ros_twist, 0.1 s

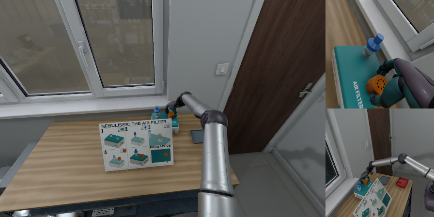R 799 -9 980, -1 -1 -100, 81 58 -1, 56, tips 15 11 124, 24 82 126, 6 83 125, -10 40 66, -21 39 60. Base. Camera 28 143 1693, 76 -9 -64, -11 -99 0

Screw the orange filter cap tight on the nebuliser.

twist: {linear: {x: 0.005, y: 0.007, z: -0.006}, angular: {x: 0.02, y: 0.04, z: 0.02}}
gripper: {position: 0.056}
thumb: {thumb_x: 0.000, thumb_y: 0.000, thumb_z: 0.000}
index: {index_x: 0.000, index_y: 0.000, index_z: 0.000}
middle: {middle_x: 0.000, middle_y: 0.000, middle_z: 0.000}
ring: {ring_x: 0.000, ring_y: 0.000, ring_z: 0.000}
little: {little_x: 0.000, little_y: 0.000, little_z: 0.000}
cmd_vel: {linear: {x: 0.000, y: 0.000}, angular: {z: 0.00}}
